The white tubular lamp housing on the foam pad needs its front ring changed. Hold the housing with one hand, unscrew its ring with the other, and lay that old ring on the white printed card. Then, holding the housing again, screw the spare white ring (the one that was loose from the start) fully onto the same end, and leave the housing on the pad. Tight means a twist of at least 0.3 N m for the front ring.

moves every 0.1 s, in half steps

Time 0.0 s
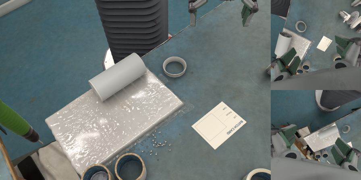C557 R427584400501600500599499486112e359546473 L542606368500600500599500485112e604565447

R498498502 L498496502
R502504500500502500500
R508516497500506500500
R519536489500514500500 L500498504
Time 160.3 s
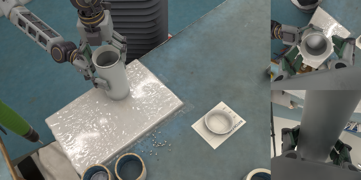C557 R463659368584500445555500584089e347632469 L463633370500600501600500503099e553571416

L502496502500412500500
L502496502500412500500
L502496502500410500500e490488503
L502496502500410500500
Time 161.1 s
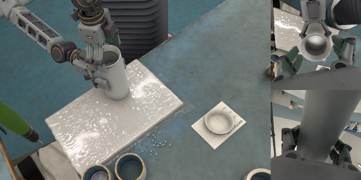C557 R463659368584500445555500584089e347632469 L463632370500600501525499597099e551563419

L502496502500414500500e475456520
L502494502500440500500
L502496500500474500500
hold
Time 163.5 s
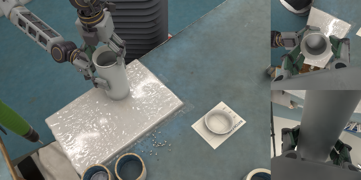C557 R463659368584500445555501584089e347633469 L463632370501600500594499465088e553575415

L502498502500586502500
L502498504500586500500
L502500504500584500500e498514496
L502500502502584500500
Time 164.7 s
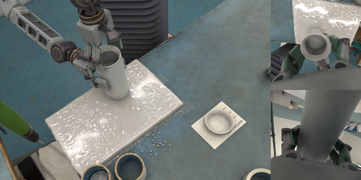C557 R463659368584500445555500584089e347632469 L463632370500600499449499414088e554581413

L502500502500586500500e498510498
L502500502502586500500
L502500502502584500500
L502500504500584500500e496510498
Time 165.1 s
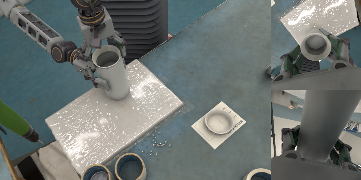C557 R463659368584500445555500584089e347632469 L463633370500600500408499460088e554583413

L502500502500584500500
L502500502500586500500
L502500502500586500500e496510498
L502500502500584500500
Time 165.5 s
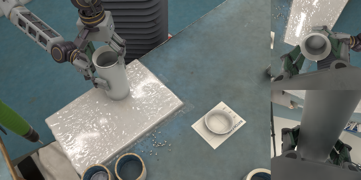C557 R463659368584500445555500584089e347633469 L463633370500600500404500527088e555584413

L500500502500584500500
L500500502500582500500e492508497
L500500504500558500500
hold
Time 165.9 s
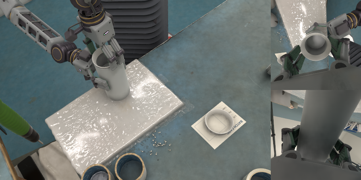C557 R463659368584500445555500584089e347633469 L463633370500600500431500573088e554585412

L502500504500506502500
hold
hold
L500498502500498500511
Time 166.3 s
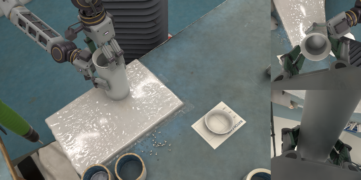C557 R463659368584500445555501584089e347632469 L463633370499600500433500575088e555585412

hold
hold
hold
L502496504500498500500
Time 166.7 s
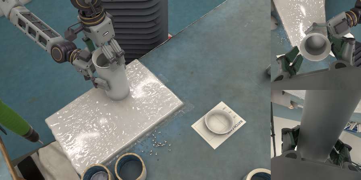C557 R463659368584500445555500584089e347632469 L463633370500600500433500574099e554585412

L502496502500472500500e496486502
L502498502500440500500
L502496502500420500500
L502498502500416500500e496492502
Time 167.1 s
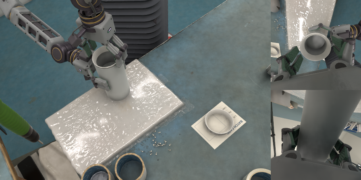C557 R463659368584500445555500584089e347632469 L463633370499600500408499539099e555583413

L502496502500416500500
L502496502500416500500
L502496502500416500500e494494500
L502496502500416498500
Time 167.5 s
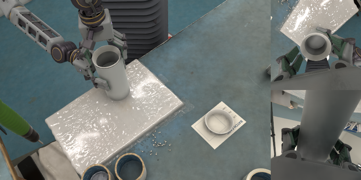C557 R463659368584500445555500584089e347632469 L463633370500600500402500479099e555581413

L502496502498416498500
L502498502498416500500e496492502
L502496502500414500500
L502496502500414500500
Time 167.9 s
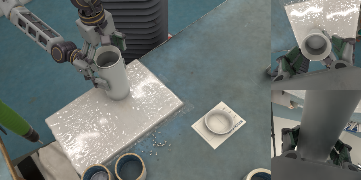C557 R463659368584500445555500584089e347632469 L463633370500600500432500427099e554579414

L502498502500416500500e492494499
L502498502500416500500
L502494502500416500500
L502496502500416500500e492490501
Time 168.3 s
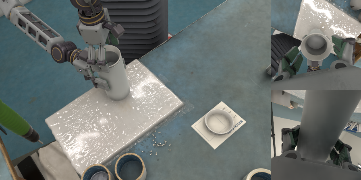C557 R463659368584500445555500584089e347632469 L463633370500600500486500401099e554578414

L502496502500416500500
L502496502500416500500
L502498502500416500500e492490501
L502498502500416500500
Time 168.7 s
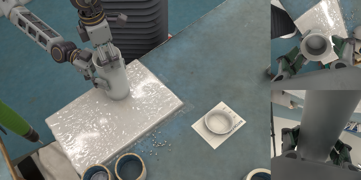C557 R463659368584500445555500584089e347632469 L463633370500600500546500411099e554575415

L502496502500416500500
L502496502500414500500
L502496502500414498500e492488503
L502496502500412498500
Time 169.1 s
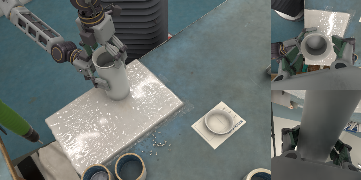C557 R463659368584500445555500584089e347632469 L463633370501600501589500454099e553573415

L502496502498412500500
L502498504500412500500e494488504
L502496502500412500500
L502494502500412500500
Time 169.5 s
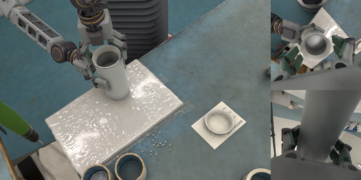C557 R463659368584500445555500584089e347632469 L463632370500600501599499516099e552569416

L502496502500412500500e492490503
L502498502500412500500
L500496502500412500500
L502496502500412500500e492486503
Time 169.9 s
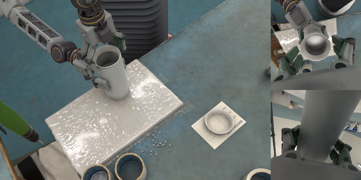C557 R463659368584500445555500584089e347632469 L463633370500600501570499572099e552567417

L502496502498410500500
L502496502498410500500
L502498502500412500500e487476511
L502496502500412500500e481468515
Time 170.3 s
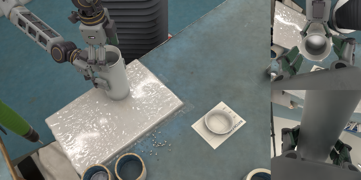C557 R463659368584500445555500584089e347632469 L463633370500600500512500599099e551562419

L502494502500420500500e479468515
L502496502500450500500
hold
hold
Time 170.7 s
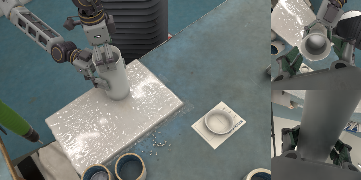C557 R463659368584500445555500584089e347632469 L463632370500600500482500598099e548557422

L502498502500502500480
hold
hold
hold
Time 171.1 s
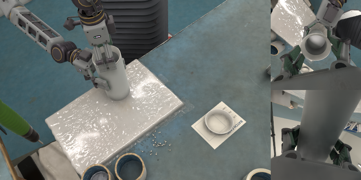C557 R463659368584500445555500584089e347632469 L463632370500600500483500598089e548557421

L502496502500508500500
L502496502500538500500
L502498504500570502500
L502498504500586502500e518560473
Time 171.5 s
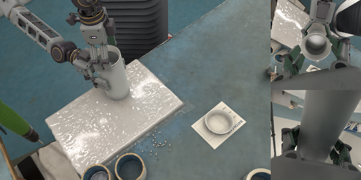C557 R463659368584500445555500584089e347632469 L463632370500600500516500599089e549560420

L502498504500590500500e518574469
L504500502502590500500
L504498502502588500500
L502498502500588500500
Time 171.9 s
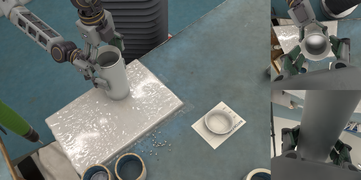C557 R463659368584500445555500584089e347632469 L463632370500600500572500569089e553570416

L502498504500588500500e496516494
L502498502500588500500
L502498502502586500500
L502498502502586500500e496514496
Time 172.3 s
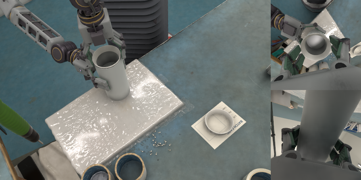C557 R463659368584500445555500584089e347632469 L463632370501600500599499514089e553573415

L502498504500584500500
L502498504500584500500
L502498504500584500500
L502498502500586500500e496514496
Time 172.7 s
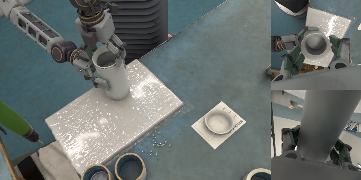C557 R463659368584500445555500584089e347632469 L463633370501600500592499461089e554576414

L502498502500586500500
L502498502500584500500e494512496
L502498502500584500500
L502498504500584500500e494510496
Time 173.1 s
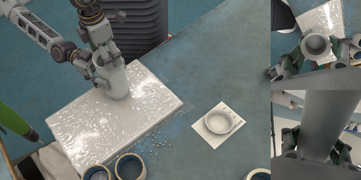C557 R463659368584500445555500584089e347632469 L463633370501600500547499412089e554578414

L502498504500586500500
L502498504502586500500
L502498502502584500500e496510498
L502498502502584502500
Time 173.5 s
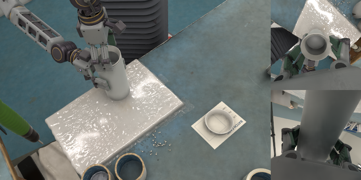C557 R463659368584500445555500584089e347632469 L463633370501600499487499401089e554580413

L502498504500584502500
L502498504500584500500e498510498
L502498504500586500500
L500498502502586500500
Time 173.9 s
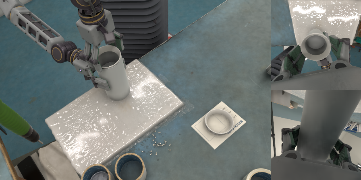C557 R463659368584500445555501584089e347632469 L463633370500600499432499426089e555581413

L502498502502584500500e496512498
L502498504500584500500
L502498504500586500500
L502498504500586500500e496508498
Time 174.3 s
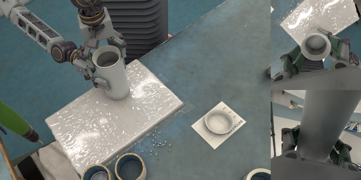C557 R463659368584500445555500584089e347633469 L463633370500600499402500479089e555583413

L502498502502584500500
L502498502500584500500
L502498502500584500500e494510498
L502498504500584500500
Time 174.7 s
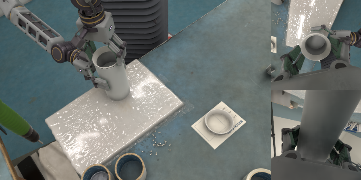C557 R463659368584500445555500584089e347633469 L463633370500600500407500538089e555585412

L502498504500586500500
L502498504500578500500e494506498
L502498502502548500500
hold
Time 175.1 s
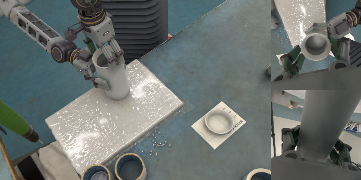C557 R463659368584500445555500584089e347632469 L463633370500600500433500574089e554586412

hold
L502498504500500500510
hold
hold
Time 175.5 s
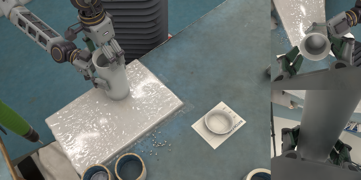C557 R463659368584500445555500584089e347632469 L463633370500600500433500574099e554586412

hold
hold
L500496502500478500500e496490502
L500496502500446500500
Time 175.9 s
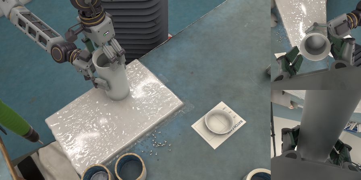C557 R463659368584500445555500584089e347632469 L463633370500600500429500570099e554585412

L502496502500424500500e496488502
L502498502498416500500
L502496502498416500500
L502496502500416500500e498492502
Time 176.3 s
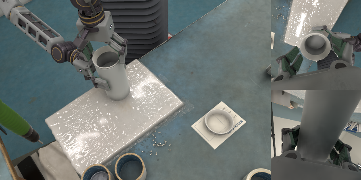C557 R463659368584500445555500584089e347632469 L463633370500600500401500513099e554583413

L502496502500416500500
L502496502500414500500
L502498502500416500500e492494499
L504498502500416500500
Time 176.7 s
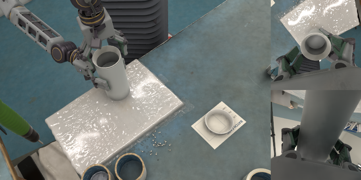C557 R463659368584500445555500584089e347632469 L463633370500600500411500454099e554581413

L502496502500416500500
L502496502500416500500e494492502
L502496502500416500500
L502496502500416500500
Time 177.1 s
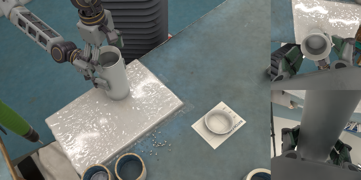C557 R463659368584500445555500584089e347632469 L463633370500600500454500411099e554579414

L502498502500416500500e492492499
L502498502500414498500
L502496502500414498500
L502498502500416500500e494494502
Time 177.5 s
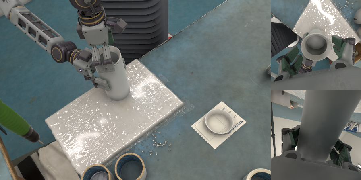C557 R463659368584500445555500584089e347632469 L463633370501600500514500401099e554577414

L502496502498416500500
L502496502498416500500
L502496502500416500500e492490501
L502496502500416500500
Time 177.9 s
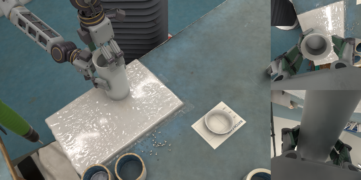C557 R463659368584500445555500584089e347632469 L463633370501600500562499422099e553575415

L502496502500416500500
L502498504500416500500e494492502
L502496502500414500500
L502496502500414500500
